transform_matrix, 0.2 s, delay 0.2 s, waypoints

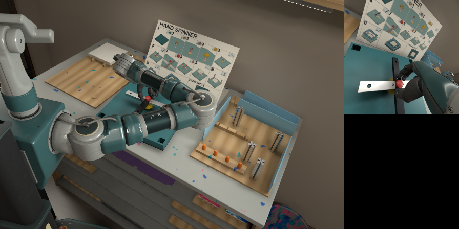R 477 -225 947, 0 -2 -100, 72 -69 1, 32, tips 15 23 125, 24 70 126, 6 70 126, -10 40 61, -22 40 56. Base. Camera -406 -443 1708, 72 9 -68, 20 -98 9
matrix: 0.691 0.723 0.002 0.477 0.723 -0.691 -0.015 -0.225 -0.010 0.012 -1.000 0.947; gripper: 0.032; thumb: 0.015 0.023 0.125; index: 0.024 0.070 0.126; middle: 0.006 0.070 0.126; ring: -0.010 0.040 0.061; little: -0.022 0.040 0.056
base: 0.000 0.000 0.000

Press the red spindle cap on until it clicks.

matrix: 0.691 0.723 0.002 0.478 0.723 -0.691 -0.015 -0.225 -0.010 0.012 -1.000 0.953; gripper: 0.033; thumb: 0.015 0.022 0.125; middle: 0.006 0.071 0.126; ring: -0.010 0.040 0.066; little: -0.021 0.040 0.059
base: 0.000 -0.001 -0.001
